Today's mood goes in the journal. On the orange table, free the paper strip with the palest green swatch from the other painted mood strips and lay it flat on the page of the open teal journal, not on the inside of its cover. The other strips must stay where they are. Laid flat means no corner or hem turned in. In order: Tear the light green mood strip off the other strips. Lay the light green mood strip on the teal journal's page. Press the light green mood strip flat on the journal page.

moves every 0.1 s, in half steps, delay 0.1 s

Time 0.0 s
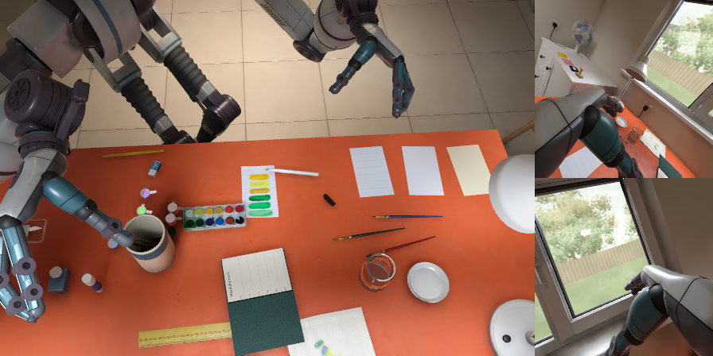C562 R437640292560546435447462424119t521486652i530630654m506630655e321687351 L551690403460543419411505546119t521513652i530370654m506370654e537764525

hold
R500500500
L500502500
Re499500503 Le492496506
R500502500
Re498498505 Le486490511
Re498496505 Le482488513
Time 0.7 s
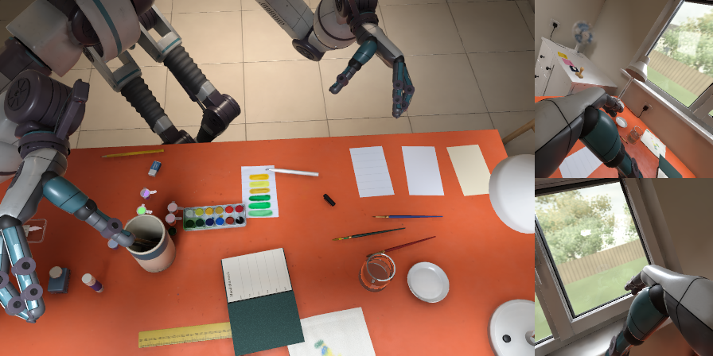C562 R437640292560546435447462424119t521486652i530630654m506630655e321687352 L551690403460543419411505546119t521513652i530370654m506370654e536763526

Re497494508 L500500500e479486517
Re497498508 Le477486518
Re498496510 Le477484518
Re498496510 L500502500e476482518
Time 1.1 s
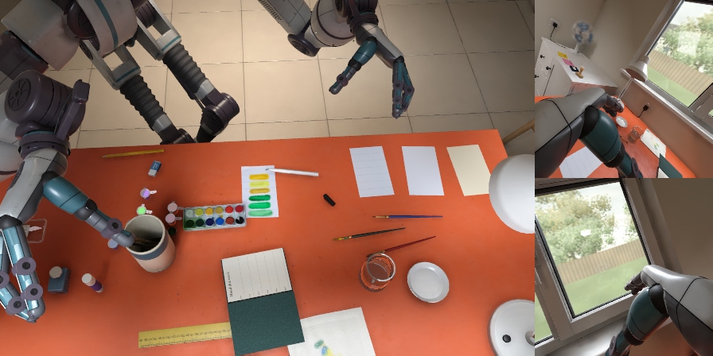C562 R437640292560546435447462424119t521486652i530630654m506630655e321686353 L551690403460543419411505546119t521513652i530370654m506370654e532760529

Re499496512 Le474480519
R500502500e497496512 Le472476520
Re498494514 Le471474523
Re498494514 L500502500e471474523
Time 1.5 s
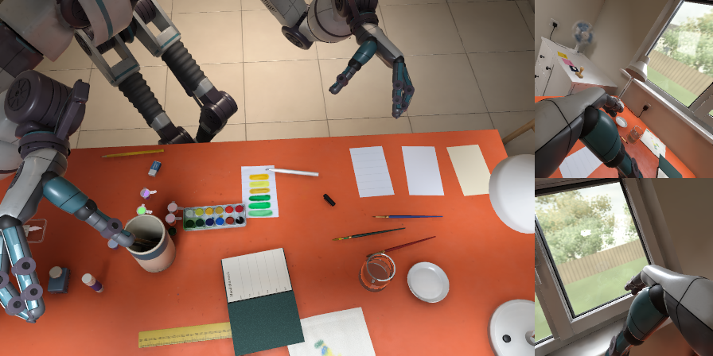C562 R437640292560546435447462424119t521486652i530630654m506630655e320685356 L551690403460543419411505546119t521513652i530370654m506370654e527756533

Re498492514 Le472474520
Re498494514 Le474474519
Re498494514 Le474472519
R499502498e497494517 Le474470519
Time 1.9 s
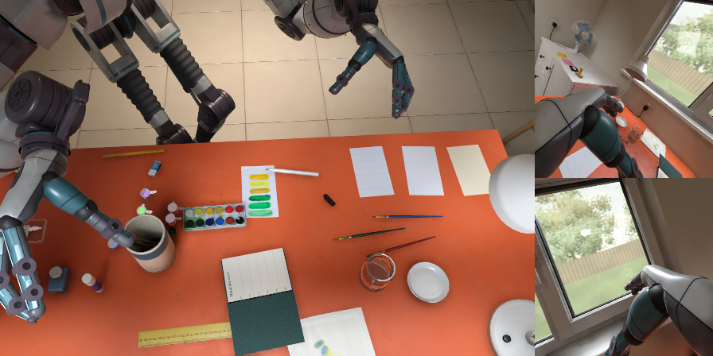C562 R437641292560546435447462424119t521486652i530630654m506630655e320683359 L551691403460543419411505546119t521513652i530370654m506370654e521750538

Re497492517 L500502500e474470519
Re497490517 Le476470518
Re497490517 Le475470517
Re498490519 Le475468517
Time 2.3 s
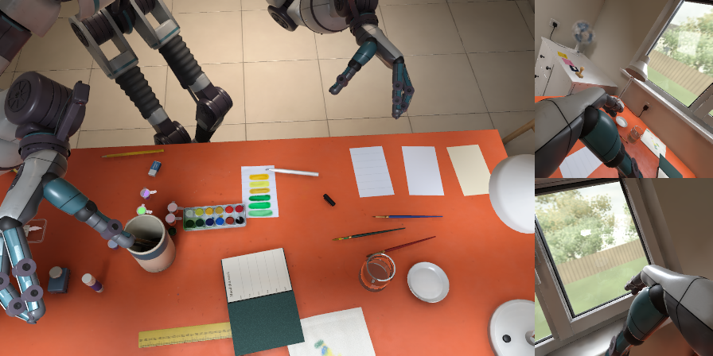C562 R437641292560546435447462424119t521486652i530630654m506630655e319682362 L551691403460543419411505546119t521513652i530370654m506370654e516744542

Re498488519 L500500500e477466518
Re498488519 Le477464518
Re499486521 Le477464516
Re497484521 Le477462516
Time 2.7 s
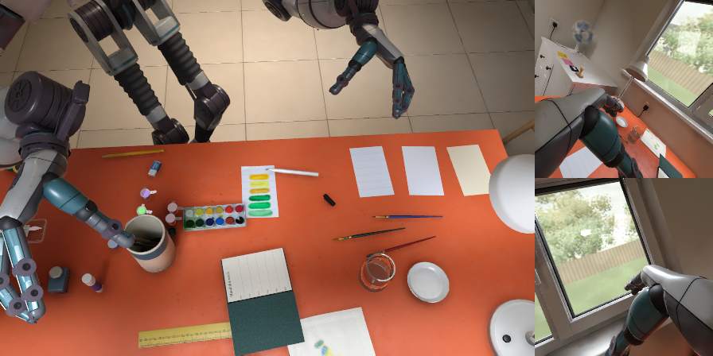C562 R437641292560546435447462424119t521486652i530630654m506630655e319680366 L551691403460543419411505546119t521513652i530370654m506370654e511737546

Re497482521 Le477460516
R500500500e497482521 Le479458517
Re497480521 Le479458517
Re498482519 Le482464513
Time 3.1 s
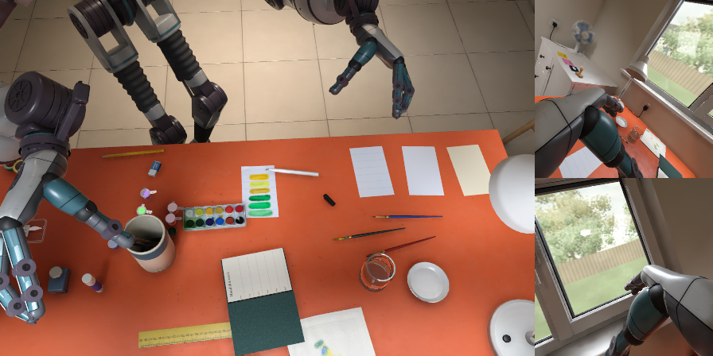C562 R437641292560546435447462424119t521486652i530630654m506630655e318676371 L551691403460542419411505546119t521513652i530370654m506370654e506728549

R500500500e498486514 L500498500e486470509
Re499490512 Le490478507
R500498500e500490509 Le493480503
Re499492507 L500498500
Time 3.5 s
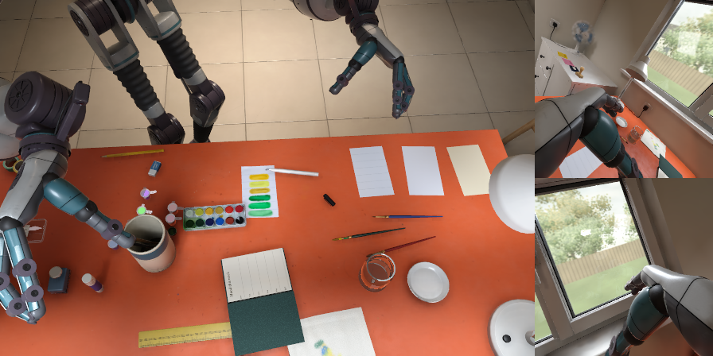C562 R437641292560546435447462424119t521486652i530630654m506630655e317673375 L551691403460542419411505546119t521513652i530370654m506370654e503721552

R500496500
R500498500
hold
hold
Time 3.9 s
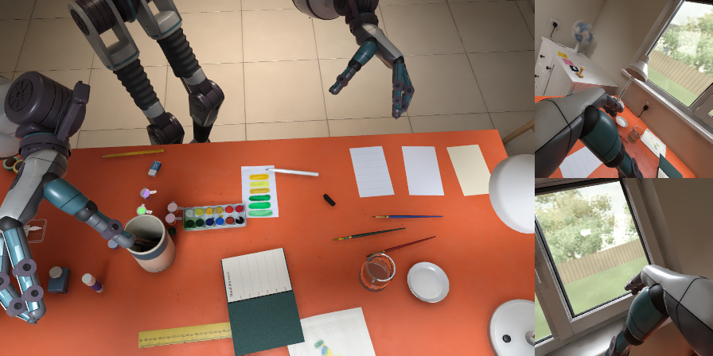C562 R437641292560547435447462424119t521486652i530630654m506630655e317672376 L551691403460542419411505546119t521513652i530370654m506370654e502719552

hold
hold
Lt509495502i500496498m500499500
Lt546468501i502482492m500489498
Lt571431484i504471484m500472494
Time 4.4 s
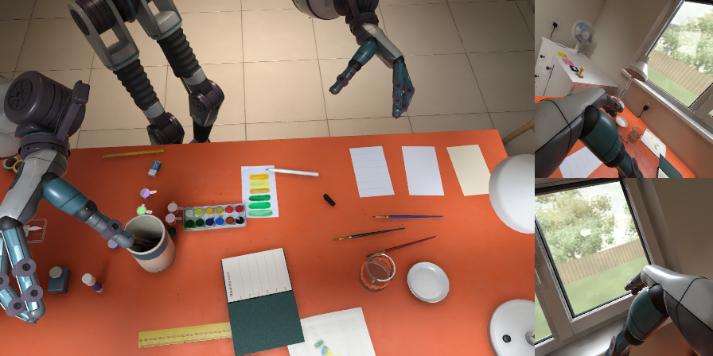C562 R437640292560546435447462424119t521486652i530630654m506630655e317672376 L551690403460542419411505546119t523513652i530370653m506370655e503719552

Lt561401459i506465476m500458485
Lt513395443i506469473m501456475
Lt478424455i504480481m501471479
Lt477465480i501494494m500489490
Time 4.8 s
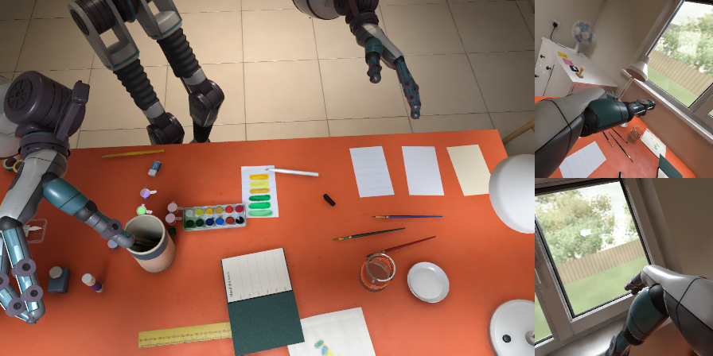C562 R437640292560546435447462424119t521486652i530630654m506630655e317672376 L551690403460542419411505546061t602411614i536333631m506325639e503719552

Lt488491497i498502502m500501501
Lt496510509i491530522m499534522
Lt489527515i488571532m499590520
Lt476543513i493595522m501620476
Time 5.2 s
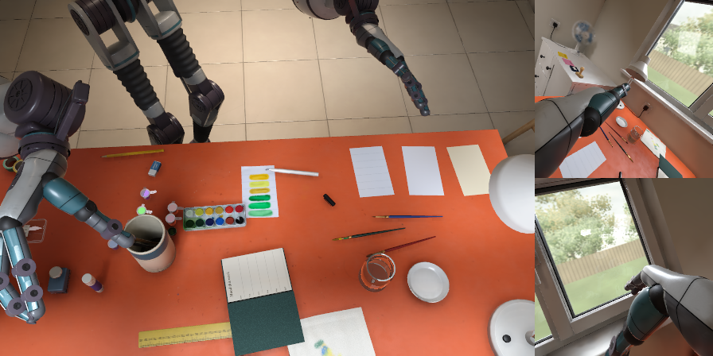C562 R437640292560546435447462424119t521486652i530630654m506630655e317672376 L551690403460542419411505546028t578378597i533337634m506323637e503719552

Lt457549500i498574504m503590443
Lt452549497i500535497m502538447
Lt452551494
Lt457549489i499505499m501501493
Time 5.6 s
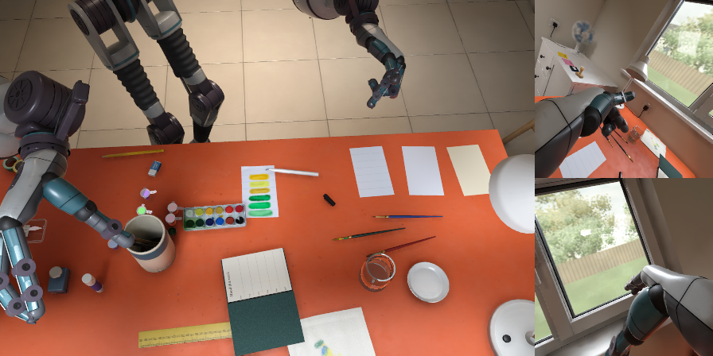C562 R437640292560546435447462424119t521486652i530630654m506630655e317672376 L551690403460542419411505546000t575396611i524428657m508445600e503719552

Lt461547489
Rt509505502i500504498m500501500 Lt462546489i499506498
Rt546532501i502518492m500511498 Lt463547488i498506498
Rt571569484i504529484m500528494 Lt461549488
